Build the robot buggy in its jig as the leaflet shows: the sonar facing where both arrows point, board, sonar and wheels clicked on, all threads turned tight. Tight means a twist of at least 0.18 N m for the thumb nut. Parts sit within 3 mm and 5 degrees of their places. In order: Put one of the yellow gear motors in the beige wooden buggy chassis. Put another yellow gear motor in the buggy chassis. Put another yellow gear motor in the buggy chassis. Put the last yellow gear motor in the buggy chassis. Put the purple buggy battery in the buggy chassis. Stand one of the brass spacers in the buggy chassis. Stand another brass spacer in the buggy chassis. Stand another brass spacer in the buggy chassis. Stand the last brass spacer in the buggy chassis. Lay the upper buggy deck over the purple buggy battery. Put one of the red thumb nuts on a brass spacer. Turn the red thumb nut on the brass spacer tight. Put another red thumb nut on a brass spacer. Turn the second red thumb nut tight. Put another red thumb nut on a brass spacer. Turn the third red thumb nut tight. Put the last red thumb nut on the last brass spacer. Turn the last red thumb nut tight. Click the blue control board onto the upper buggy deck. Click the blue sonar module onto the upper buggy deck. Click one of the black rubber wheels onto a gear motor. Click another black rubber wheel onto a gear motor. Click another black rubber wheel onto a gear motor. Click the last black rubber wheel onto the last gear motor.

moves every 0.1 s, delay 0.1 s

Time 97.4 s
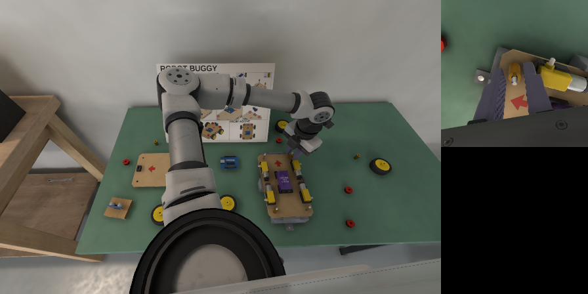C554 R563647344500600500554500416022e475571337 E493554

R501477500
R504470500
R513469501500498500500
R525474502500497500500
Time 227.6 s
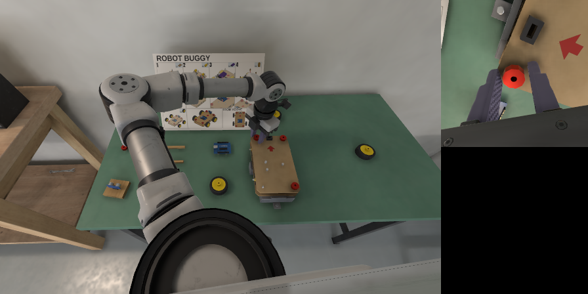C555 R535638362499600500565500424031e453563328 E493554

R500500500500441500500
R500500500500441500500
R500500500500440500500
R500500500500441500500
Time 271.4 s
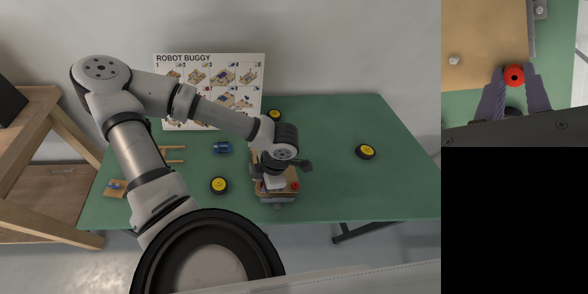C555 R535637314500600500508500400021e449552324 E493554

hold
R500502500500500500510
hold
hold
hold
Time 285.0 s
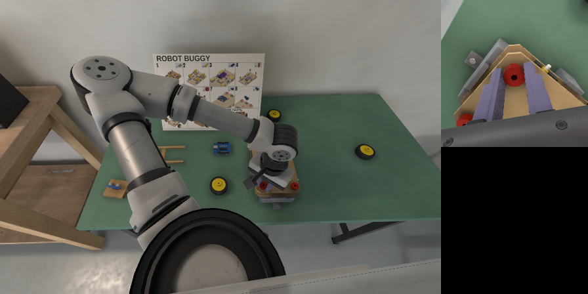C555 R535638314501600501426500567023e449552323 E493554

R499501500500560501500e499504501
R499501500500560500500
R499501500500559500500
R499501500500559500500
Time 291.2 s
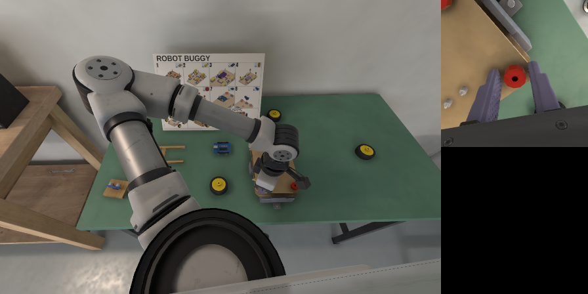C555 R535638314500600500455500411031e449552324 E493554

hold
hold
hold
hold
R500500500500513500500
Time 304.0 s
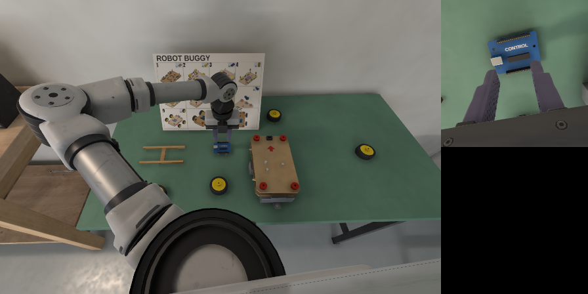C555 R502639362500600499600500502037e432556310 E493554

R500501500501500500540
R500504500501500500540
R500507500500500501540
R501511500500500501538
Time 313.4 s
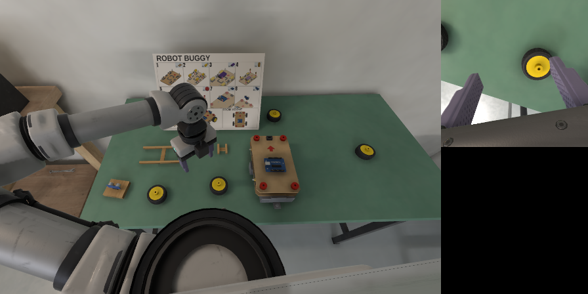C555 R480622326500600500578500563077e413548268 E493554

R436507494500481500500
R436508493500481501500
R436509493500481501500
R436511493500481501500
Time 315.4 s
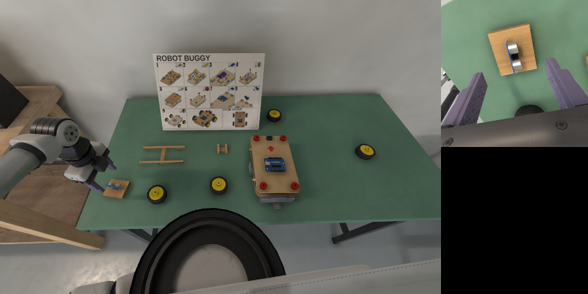C555 R410636319500600500515500599060e411558231 E493554

R500513500500500500473
R500514500
R500516500
R500518500
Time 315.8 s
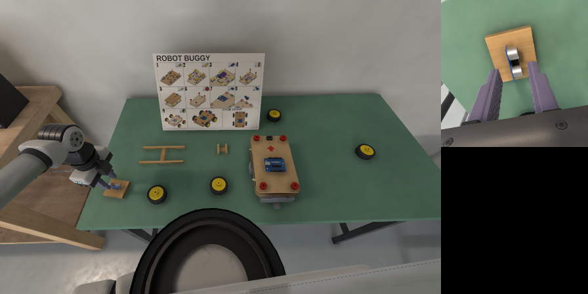C555 R410642319500600500515500599026e411560232 E493554

R501519500
R500516500
R500511500
hold
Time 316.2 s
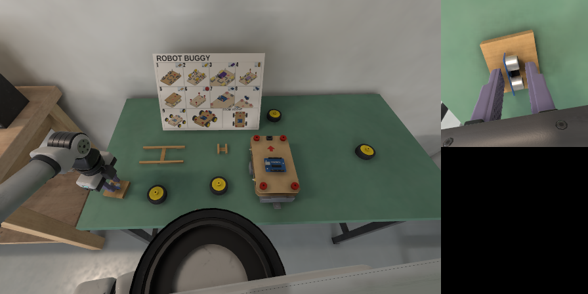C555 R410649319500600500515500599026e410564233 E493554

R500502500
hold
hold
R500500500500500500474
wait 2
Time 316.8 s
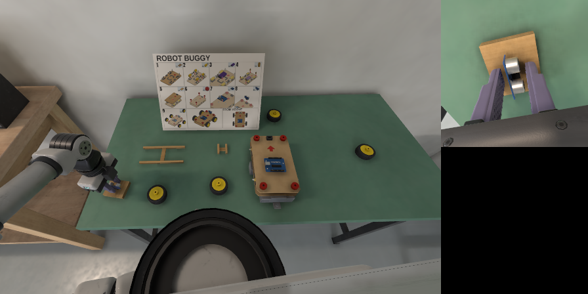C555 R410650319500600500515500599026e410565233 E493554

hold
hold
hold
R500497500
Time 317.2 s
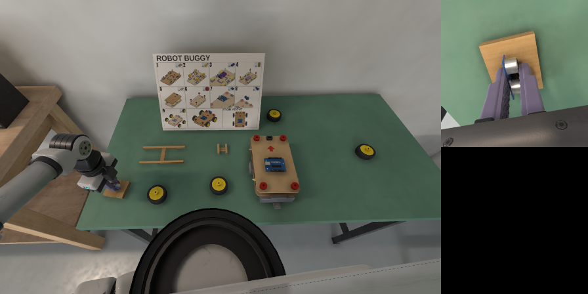C555 R410650319500600500515500599013e410565233 E493554

R500492500
R502484501
R504477502
R512474504
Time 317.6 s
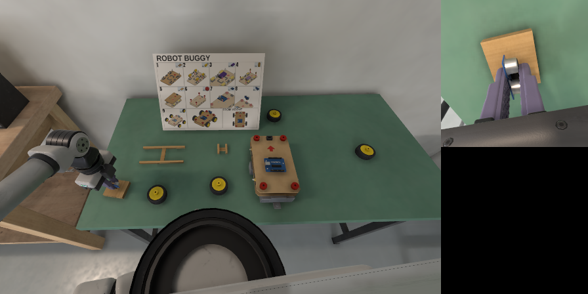C555 R411645319500600500515500599013e410563232 E493554

R523475507500499500500
R537479512
R548482516500498500500
R555484518500498500500
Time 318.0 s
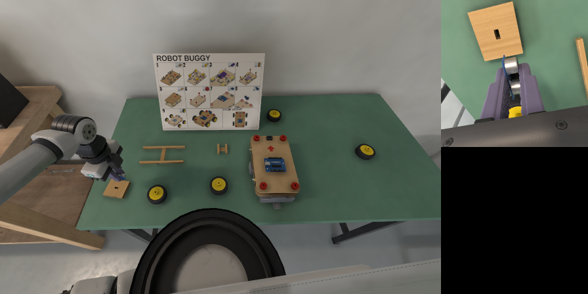C555 R421636323500600500514500599013e411557234 E493554

R558485519500498500500
R559486519500498499500
R560488519500498499500
R559489519
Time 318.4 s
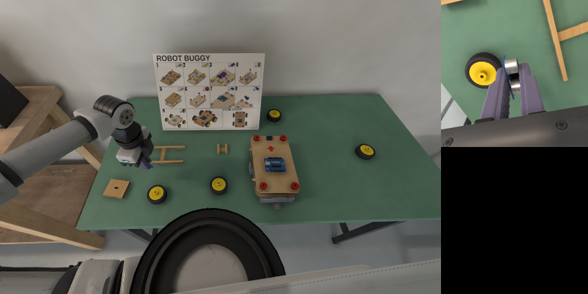C555 R444630330500600500511500599013e410553247 E493554

R559490519500498500500
R559491519
R559492520500498499500
R559494519500498499500
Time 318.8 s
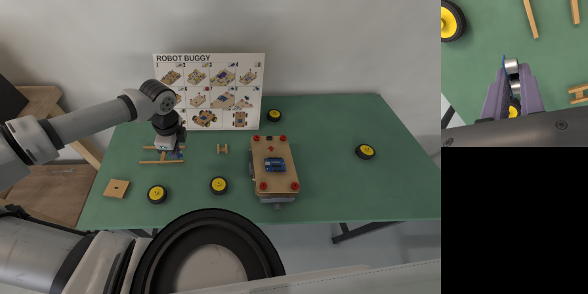C555 R468626337499600500509500600013e412549266 E493554

R559495519
R559496519500498500500
R559497520
R559499519501498500500
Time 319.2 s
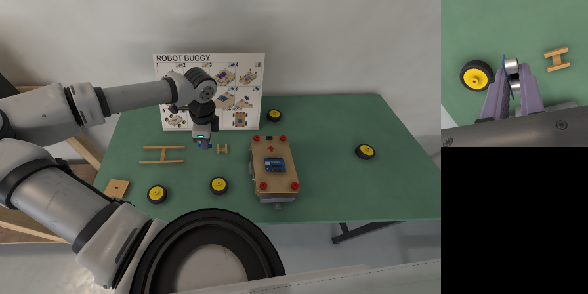C555 R491624345500600499506501600013e420547289 E493554

R559500519501498499500
R559501519
R559503519500498500500
R559504519500498500500
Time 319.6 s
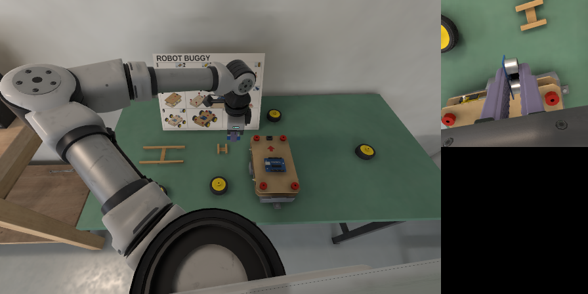C555 R515624353500600500504500600012e434548309 E493554

R559505519
R555506518501499499500
R549506516501498500500
R538505512
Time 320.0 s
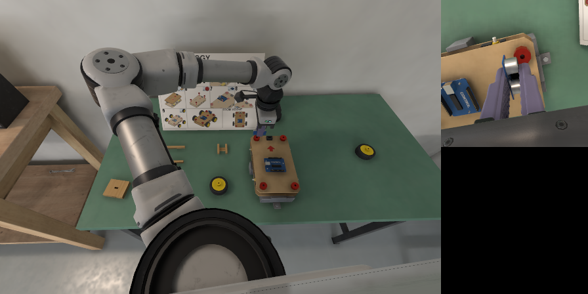C555 R537627360500600499501501600012e454550326 E493554

R526504508
R515502505
hold
hold
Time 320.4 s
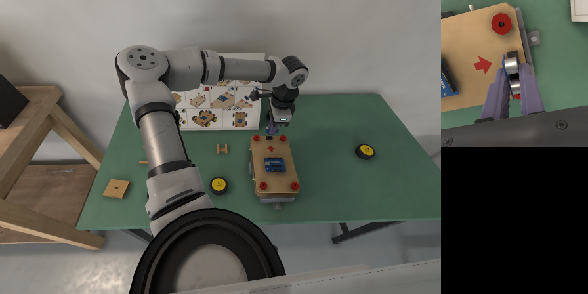C555 R547628363499600500500500600012e464552332 E493554

hold
R500503500500500499500
R500506500
R500509500
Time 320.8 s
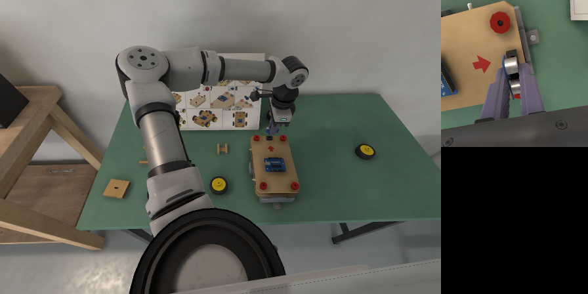C555 R547629363500600500500500600012e465552332 E493554

R500509500
R500509500
R500509500
R500508500
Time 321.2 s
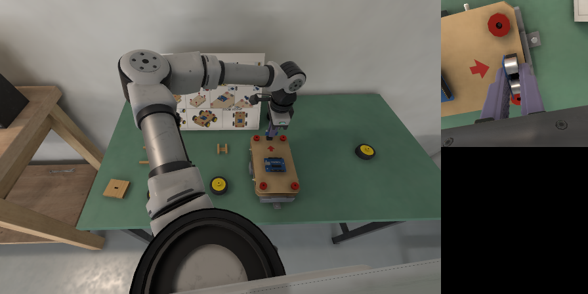C555 R547632363500600500500500600012e465554332 E493554

R500506500
hold
hold
R500506500
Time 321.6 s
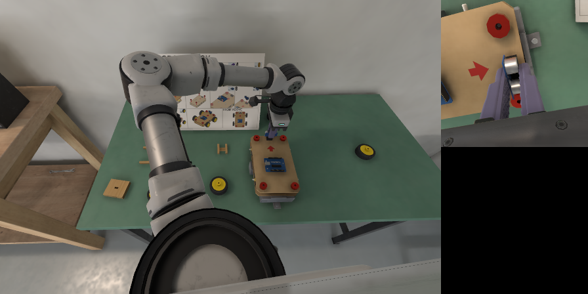C555 R547633363500600500500500600012e465555333 E493554

R500507500
R500509500
R500509500
R500508500
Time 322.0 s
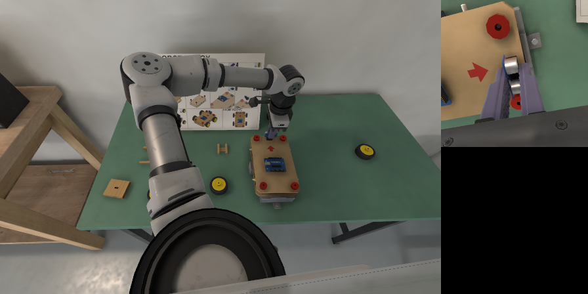C555 R547635363500600500500500600012e465555333 E493554

hold
R500504500
R500502500
R500499500
R500497500
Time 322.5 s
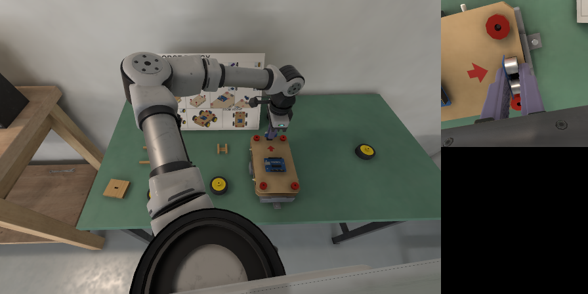C555 R547634363500600500500500600012e465555333 E493554

hold
hold
R500498500
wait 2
R500499500500500500540
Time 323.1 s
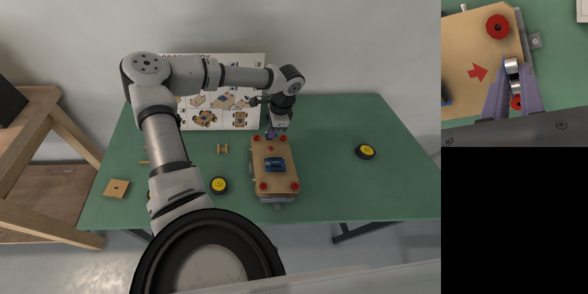C555 R547634363500600500500500600012e465555333 E493554

R500499500500500500540
R500499500500500500540
R500499500500500500540
R500499500500500500540
R500500500500500500540
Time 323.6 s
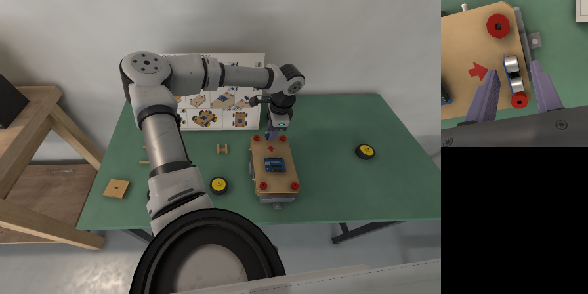C555 R547634363500600500500500600042e465555333 E493554

R500500500500500500526
hold
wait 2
R500498500
R500492500
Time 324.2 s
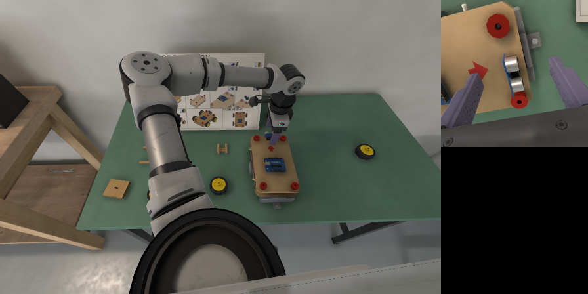C555 R547633363500600500500500600076e465555333 E493554

R499483499500501499500
R497474498499501498500
R491472493497503496500
R483477487494505491500
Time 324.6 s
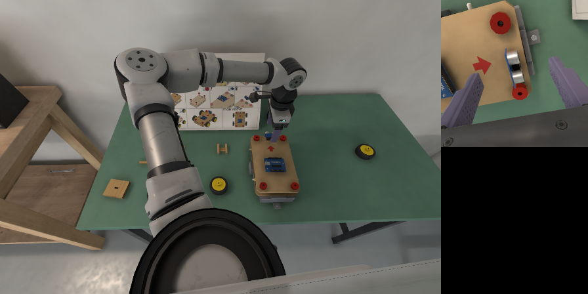C555 R547628363502600499501501600076e463552331 E493554

R472486479491508485500
R462492472489511479500
R456498467488513476500
R453502465489513473500
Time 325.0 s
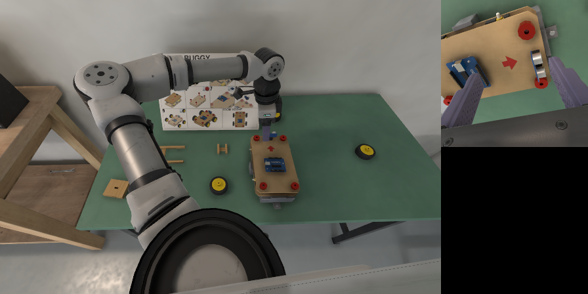C555 R537621355519597488512510599076e445557322 E493554

R453508465489513472500
R453512465490512471500
R453517465491512471500
R452521465492511471500
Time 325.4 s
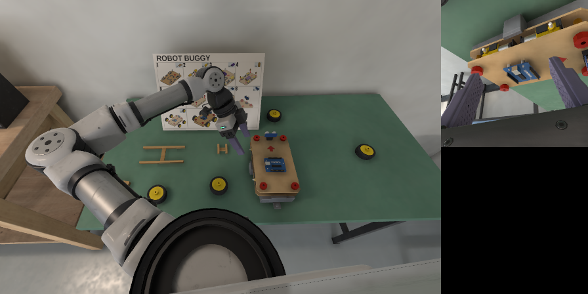C555 R518623342550581469534514593076e422579299 E493554

R454525467493509472500
R458527470494508474500
R466524476496506479500
R476518483497504485500
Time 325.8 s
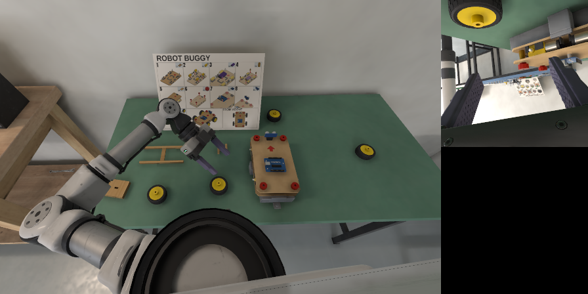C555 R500631329572554456549505587076e416603275 E493554

R487511490498503492500
R495506496
R499502499
hold
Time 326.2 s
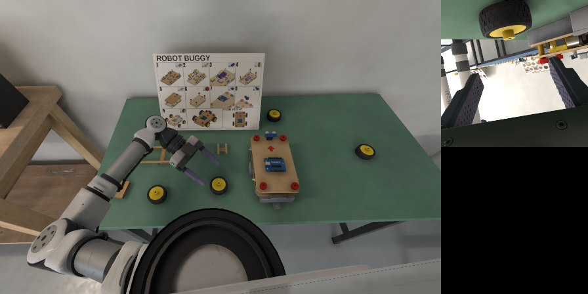C555 R493636324577542452553499585076e418610268 E493554

hold
R501504500
R501509499
R503517498
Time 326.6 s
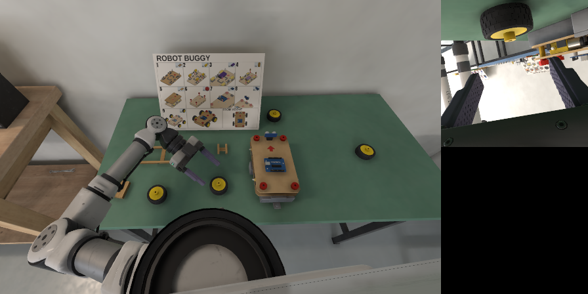C555 R494637324577542451554500584076e418610268 E493554

R504524497
R507526496
R509525494
R511520493
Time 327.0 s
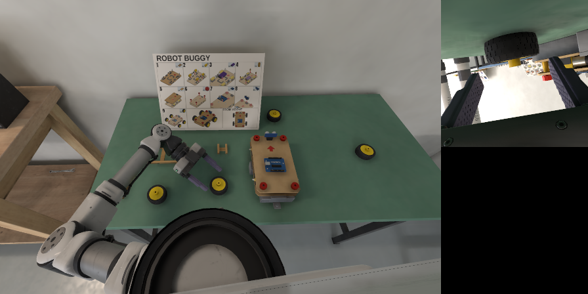C555 R496646323577542451554500584076e419614267 E493554

R511516493
R509510495
R505507496
R502503498
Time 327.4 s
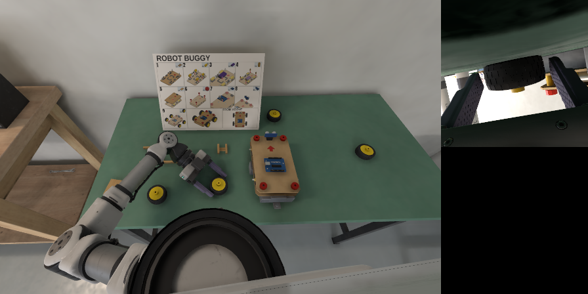C555 R500652320577542451554500584076e421617266 E493554

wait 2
R500500500500500500460
R500500500500500500460
R500500500500500500460
hold
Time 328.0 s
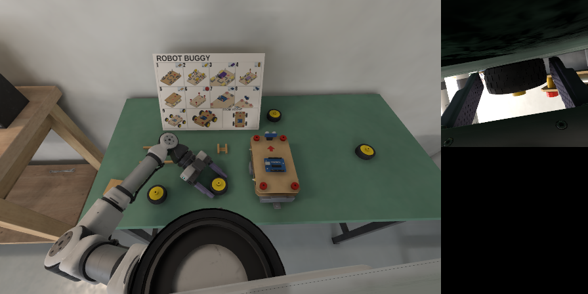C555 R500652320577542451554500584076e421618265 E493554

R500500500500500500460
R500500500500500500490
R500497500500500500490
R500492500500500500490
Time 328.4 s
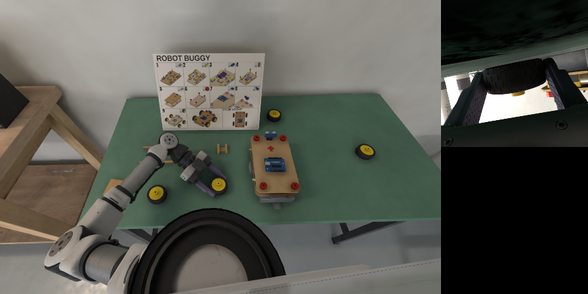C555 R500652320577542451554500584064e421618265 E493554

R500484500500500501500
R501476500
R503474500500500505500
R506478500501499510500
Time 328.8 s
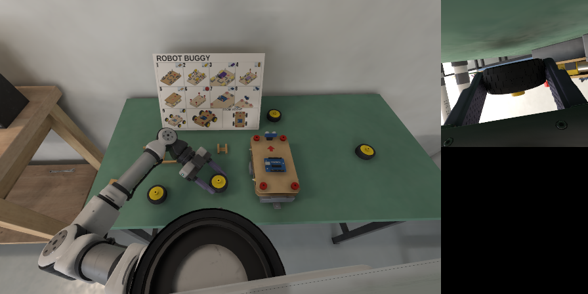C555 R500645320576543452553501584064e420615266 E493554

R508485500501499518500
R511492500502498524500
R513496500504498528500
R514498500505497530500
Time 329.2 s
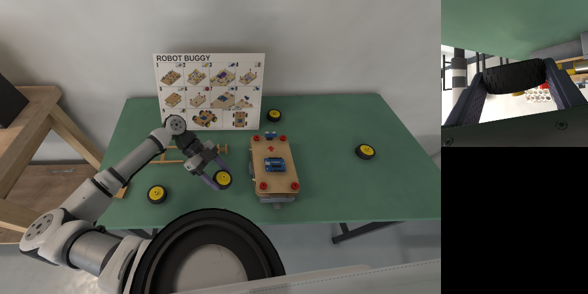C555 R504640320562563454550513586064e416605271 E493554

R513498501506495531500
R513499501507494531500
R512499502508494530500
R513500502509493529500
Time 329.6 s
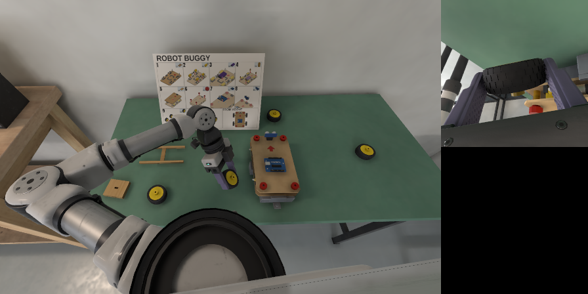C555 R509640320532587464536524590064e416586287 E493554

R512500502510493529500e529460551
R512501501511492529500e538462553
R512501502513492528500e546465553
R513502503514492528500e557468554
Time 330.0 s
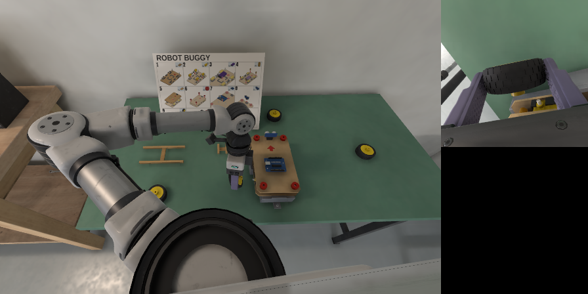C555 R514640321497598478517522596064e428569307 E493554

R512502502515493526500e561475549
R511503502514494523500
R508502502512495517500
R506501501508496511500
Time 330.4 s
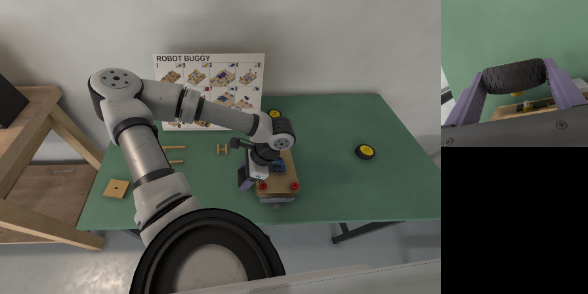C555 R519641322465594496503506600064e450559326 E493554

R503500501505498506500
hold
hold
hold
